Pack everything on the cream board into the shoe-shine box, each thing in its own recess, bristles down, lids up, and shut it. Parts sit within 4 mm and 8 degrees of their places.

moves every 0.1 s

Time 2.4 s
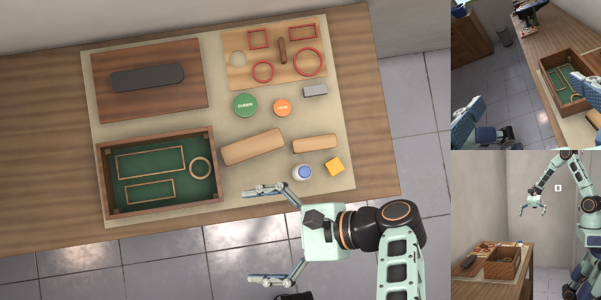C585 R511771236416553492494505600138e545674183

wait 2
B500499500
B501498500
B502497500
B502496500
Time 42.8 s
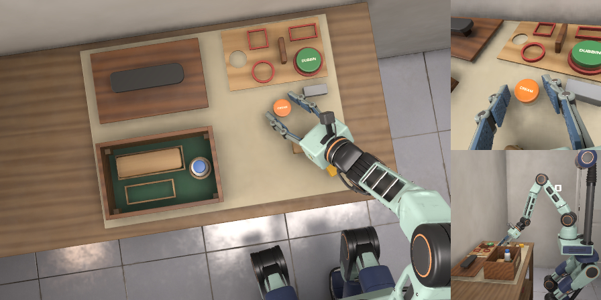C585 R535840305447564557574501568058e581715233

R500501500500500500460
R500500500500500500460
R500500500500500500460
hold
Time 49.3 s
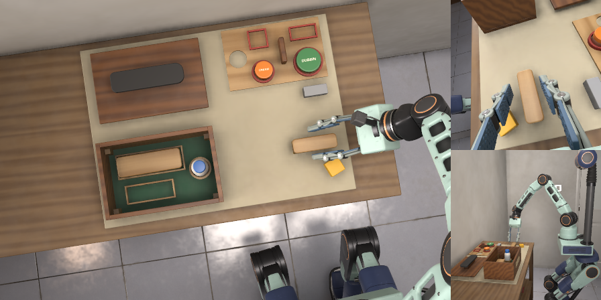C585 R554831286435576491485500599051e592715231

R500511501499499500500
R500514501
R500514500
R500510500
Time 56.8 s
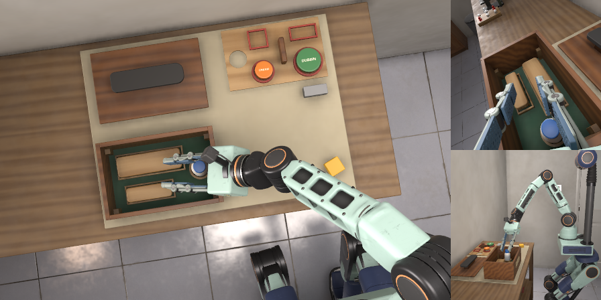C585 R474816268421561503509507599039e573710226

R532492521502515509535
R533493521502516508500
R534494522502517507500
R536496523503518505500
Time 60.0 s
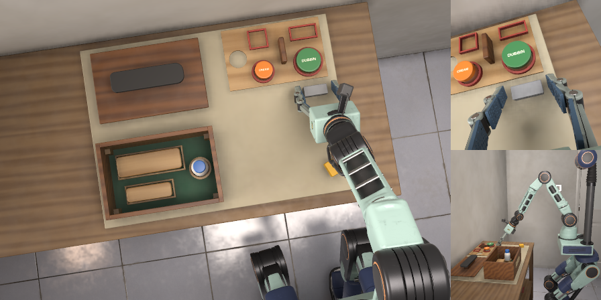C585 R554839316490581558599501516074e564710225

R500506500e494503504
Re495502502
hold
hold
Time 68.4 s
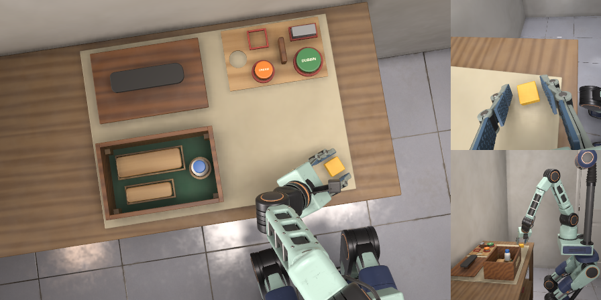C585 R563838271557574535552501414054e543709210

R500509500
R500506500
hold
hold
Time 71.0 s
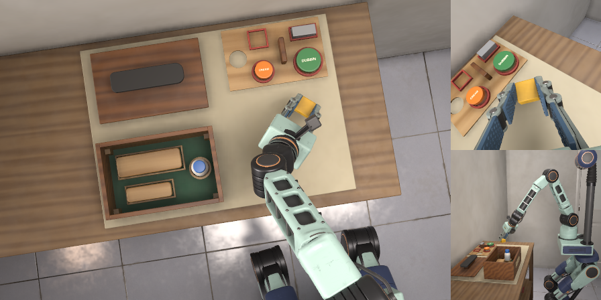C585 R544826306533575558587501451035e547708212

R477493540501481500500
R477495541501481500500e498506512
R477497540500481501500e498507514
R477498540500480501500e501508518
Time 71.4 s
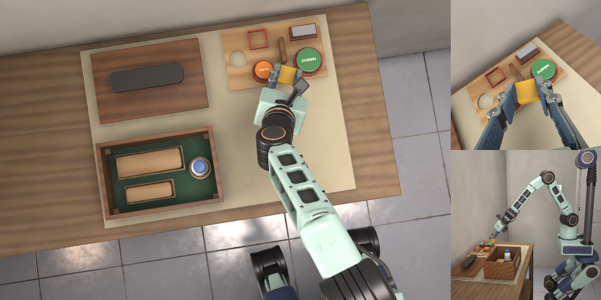C585 R533824324515574565597501477035e547711218

R477501540501480501500e504511522
R476505541501480501500e505514526
R477509539501481501500
R481516533501484501500
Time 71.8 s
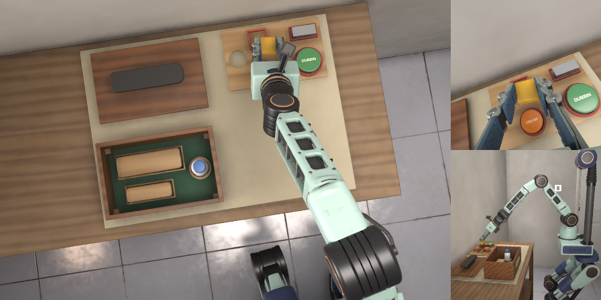C585 R524827341496574567600501506035e549717230

R485523527500487501500
R490521516500493501500
R495516507500497500500
R497507501
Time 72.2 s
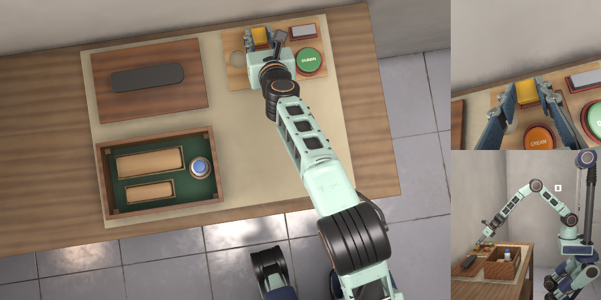C585 R520835347489574566599501515035e548724238

hold
R501501499
hold
hold
hold
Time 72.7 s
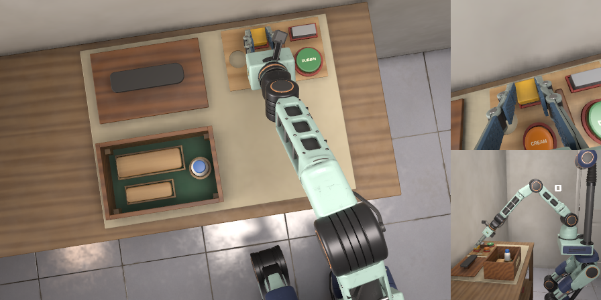C585 R520835347489574566599501515035e547725238

hold
R500502500
R500504501
R500505501
R500505500
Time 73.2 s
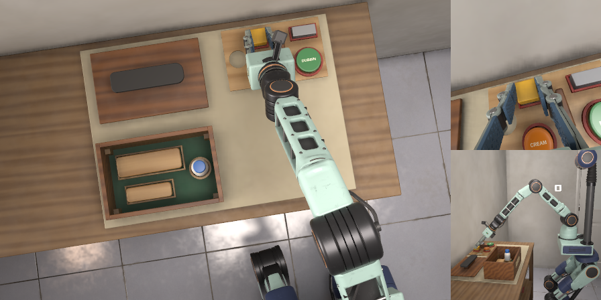C585 R520836347489574566599501515035e545726238

R500505500
R500506500
R500505500501500500500
R500503500
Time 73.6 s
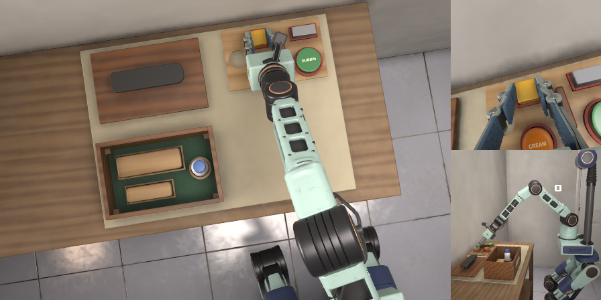C585 R520839347489574566599501515035e537728236

R499501500
hold
hold
R501501500500500500510
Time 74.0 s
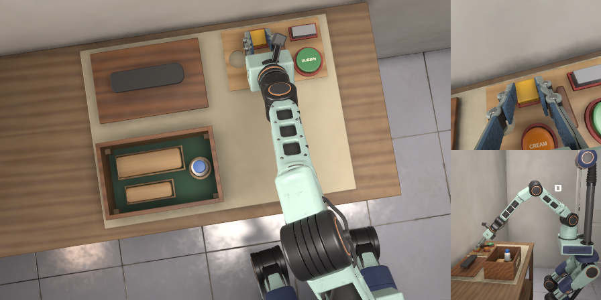C585 R520839347489574567599501515035e534729235

hold
R500501500
hold
hold
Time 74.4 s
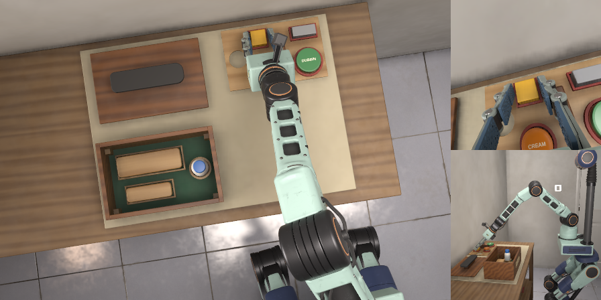C585 R520839347489574567599501515045e534729235

hold
R500496500499500500500
R500490500499501500500
R502486501500506500500e537488509
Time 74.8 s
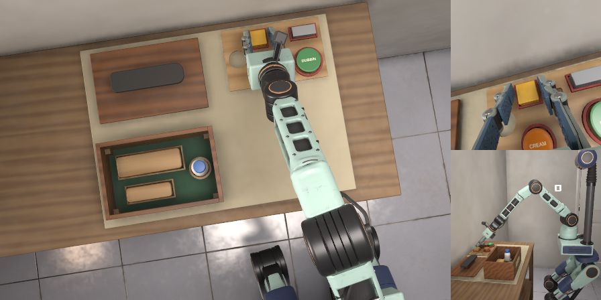C585 R520836347490574567599501513045e542726237

R501490499499510500500
R503492500498514500500
R504494498497516500500
R504495498497517500500
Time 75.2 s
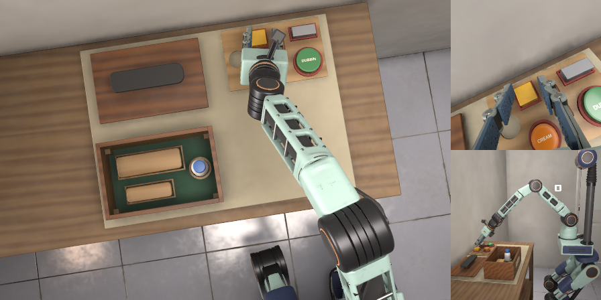C585 R522833347505576565600501491045e549725239

R504495498497518500500
R504496498497518501500
R504496498498517501533
R505496498498517501500
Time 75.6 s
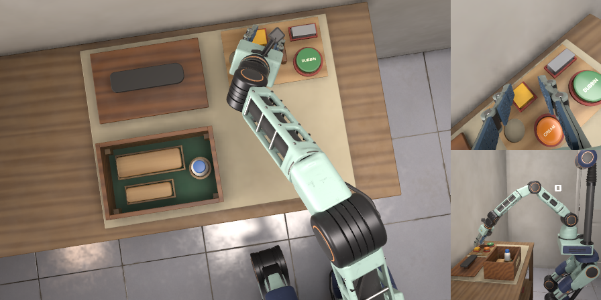C585 R523831346520579558594502465052e547728241

R505496498498517501500
R506496498498517500500
R505497497498517501500
R505497497498518501500
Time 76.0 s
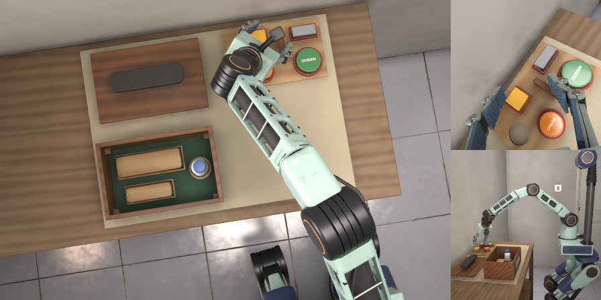C585 R526829344533581548581502441078e544732244

R506497498498518501500
R506497498498518501500
R506497497498517502500
R506498497498517502500
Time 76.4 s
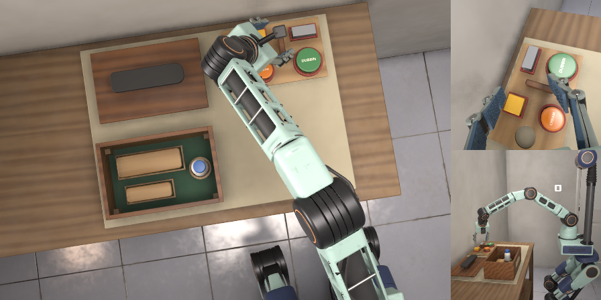C585 R528828343542584535562501422078e541738247

R507499497499517502500
R506500497499517502500
R506500497499517502500
R506501497499517502500
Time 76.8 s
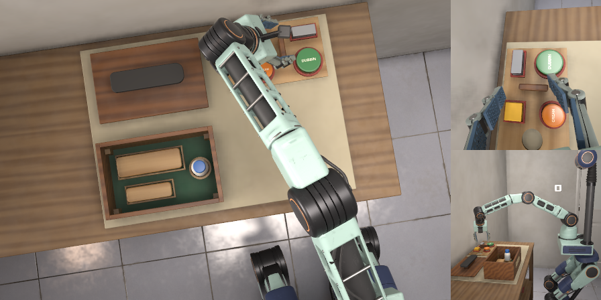C585 R531828342546586521540502408078e540745251

R507502496499517502500e502521512
R505503497499516502500e503522511
R504504498499513501500e503521511
R502505499500509501500e503516510
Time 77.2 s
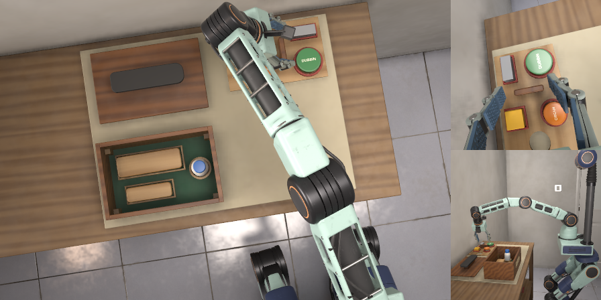C585 R533829340548587510519501402078e541754256

R501506500500506501500
hold
hold
hold
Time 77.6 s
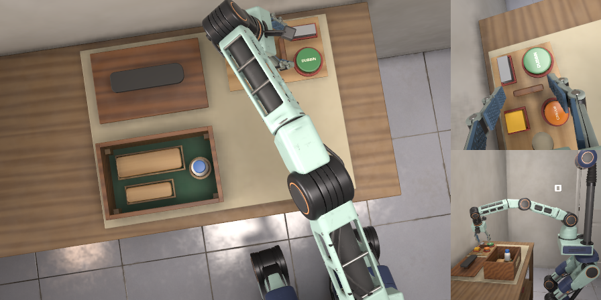C585 R533830340547588508515501401078e541758258

hold
R500505500
R501510500
R501514500
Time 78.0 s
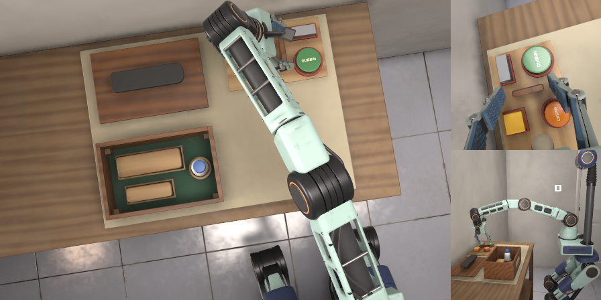C585 R534833340547588508515501401078e541758258

R500514500
R499513500
R500510500
R500507500
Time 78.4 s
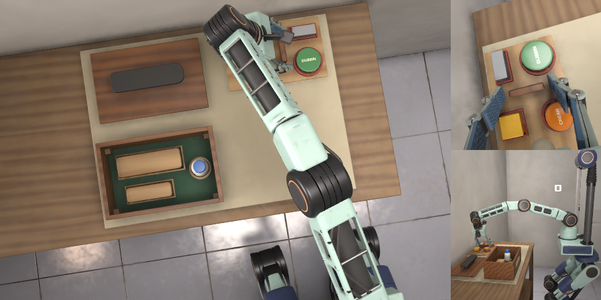C585 R534838340547588508515501401078e541760259

R500504500
hold
hold
R500500500500500500460
R500501500500500500460
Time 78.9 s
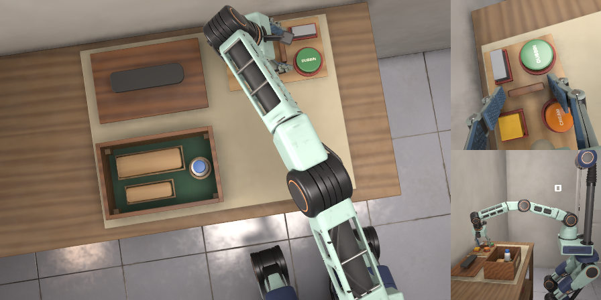C585 R534839340547588508515501401077e541760259

R500501500500500500460
R500501500500500500460
R500500500500500500460
R500500500500500500490
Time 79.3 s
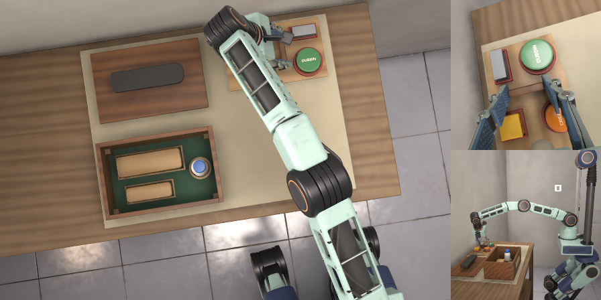C585 R534839340547588508515501401059e541761259

R500500500500500500490
R500500500500500500490
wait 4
R500493500
R500484500
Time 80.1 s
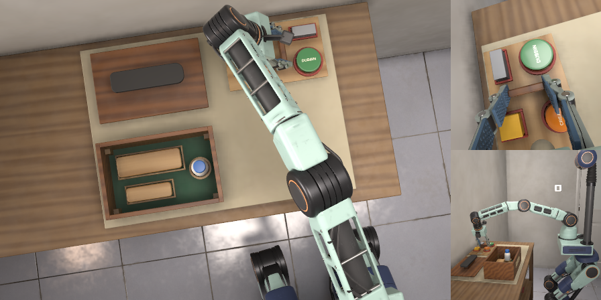C585 R534838340547588508515501401059e541760259

R499470500500499500500
R497461498500497500500
R492462492500492500500
R487467487500486499500
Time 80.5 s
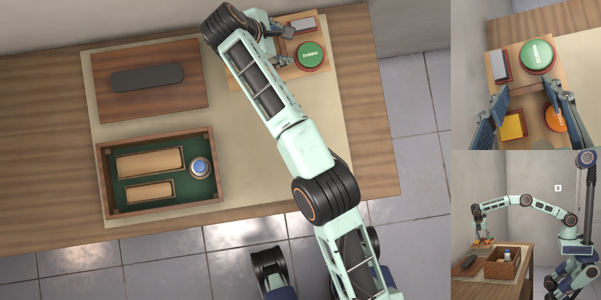C585 R531823338546588513524501403059e542751255

R486476486500482499500
R487484487500482500500
R488488487499482500500
R487489487499482500500
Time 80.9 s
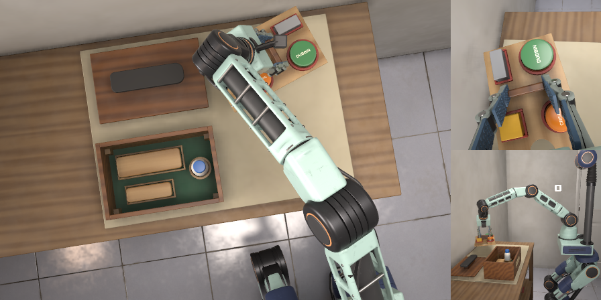C585 R525816332542587525551501414059e545735247

R486490487500481500500
R487491487500482500500
R487492487499482500500
R486492486499482500500
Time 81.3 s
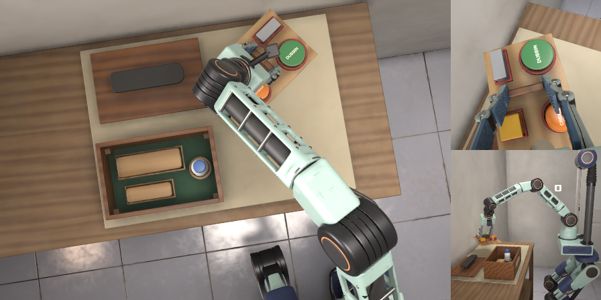C585 R519813327533587536573501432059e549724239

R485492486499482500500
R486492486500482500500
R486493486500482500500
R486493486500482500500
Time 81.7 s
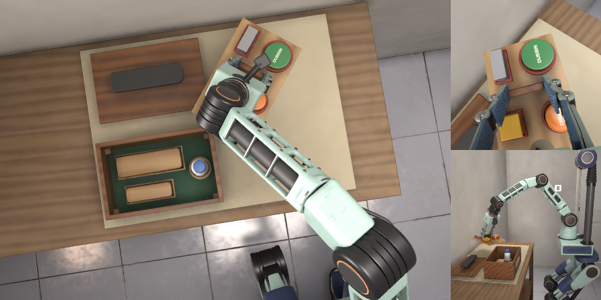C585 R513810320521587544589501455059e553717231

R485494486499482500500
R486495486499482500500
R485495485499482500500
R486495485500482500500
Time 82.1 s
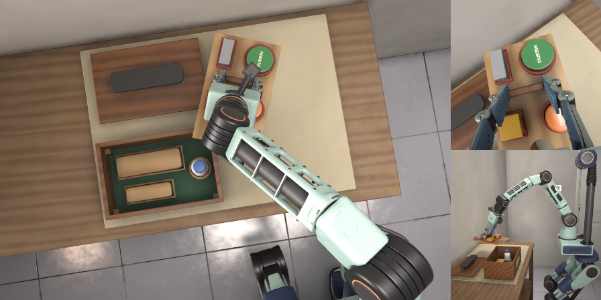C585 R506808314509587548598500482059e558712226

R485495486500481500500
R486495486500482500500
R485496485499482500500
R485496485499482500500
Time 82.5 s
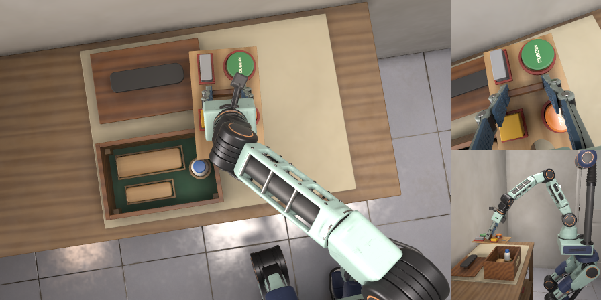C585 R500806308495587548599500511059e562708221

R486496485500482500500
R486496485500482500500
R485496485500481500500
R485497485500481501500
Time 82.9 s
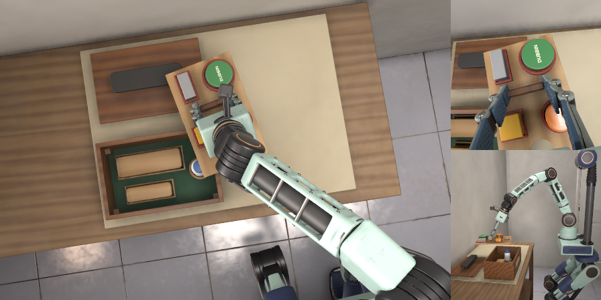C585 R493805301481587545592500538059e566707219

R486498485500482501500
R485497485500482500500
R485498485499482500500
R485498485499481500500
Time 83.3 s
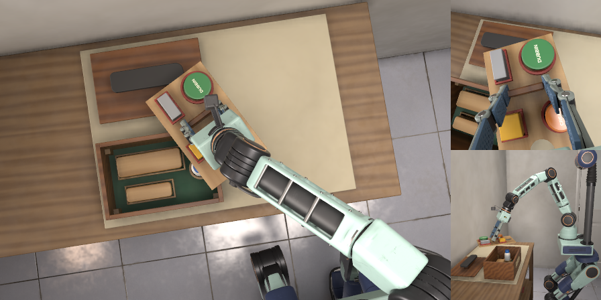C585 R487805295470587538578500562059e571707219

R486498485500481500500e516506513
R485498485500481501500e520510519
R485499485500482501500e520513522
R485499485500482500500
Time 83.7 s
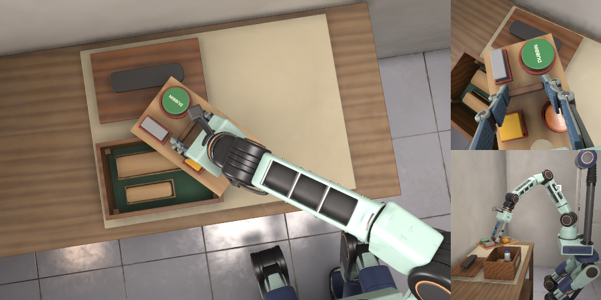C585 R480804288460587528557500582059e579711227

R485499485500482500500
R486499485500481501500
R486500485500482501500
R486500485499482500500
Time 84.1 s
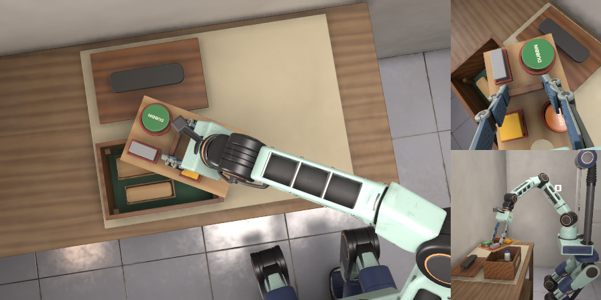C585 R474804281454587515532500595059e583717235

R485501484499481500500
R485502484500481501500
R485502484500482501500
R484503483500482501500
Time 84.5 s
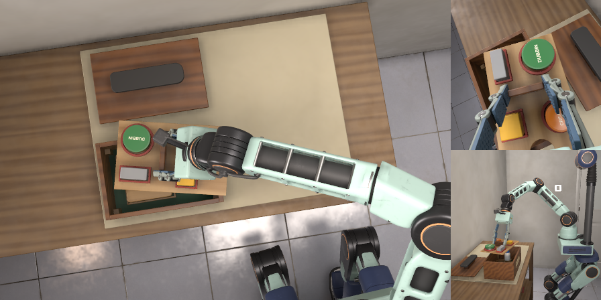C585 R467805274451587501503500600059e583726245

R483506482500484501500
R483509481500487501500
R487510485500491500500
R492510492500496500500
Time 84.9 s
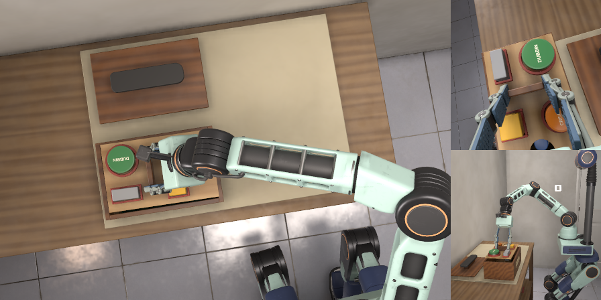C585 R461810267452587493486500599059e579732251

R497506497
R500502499
hold
hold
R501500500
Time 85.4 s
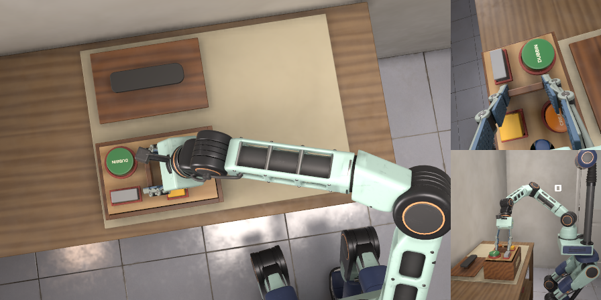C585 R460811267451587492485500599059e578733252

R501502500
R501504500
R500504499
R500504499
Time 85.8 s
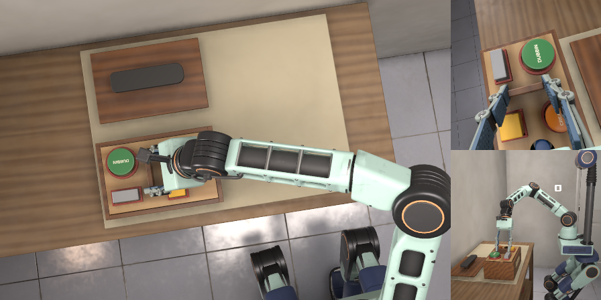C585 R461813267451587492485501599059e578734252

R500505500
R500507500
R501510500
R501513500
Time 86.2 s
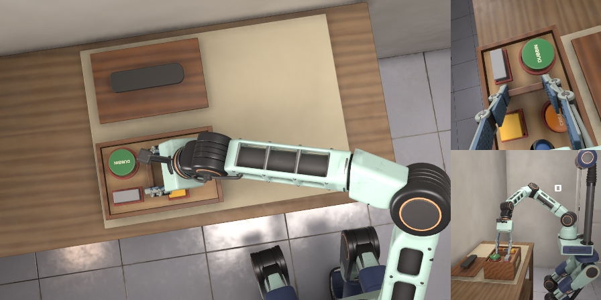C585 R461817267451587493486500599059e578735253

R500516500
R500517500
R501515500
R501510500
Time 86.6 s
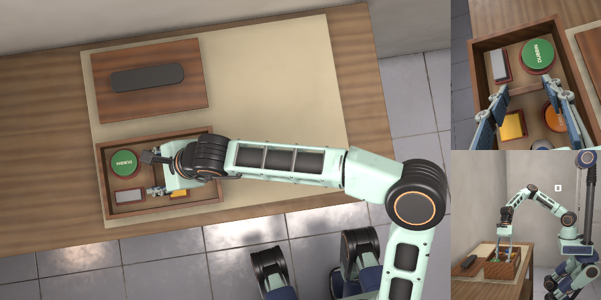C585 R461825267451587492485500599059e577738255

R500507500
R500504500
R500502499
R501501499
